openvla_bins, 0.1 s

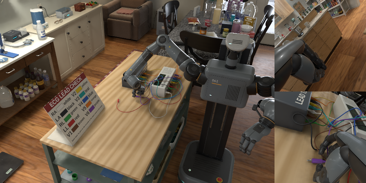R -5 30 1903, -20 75 63, 65 -38 66, 11, tips 17 27 108, 26 66 109, 6 44 75, -13 40 67. L 476 254 1098, -16 87 47, 81 -16 57, 0, tips 15 -42 121, 24 -52 125, 6 -51 125, -13 -51 121. Base. Camera 1129, 0 -82 -57

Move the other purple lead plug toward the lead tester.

128 130 129 128 128 128 29 128 128 128 128 128 128 128 128 128 128 128 128 128 128 128 128 128 128 0 128 128 128 128 128 128 128 128 128 128 128 128 128 128 128
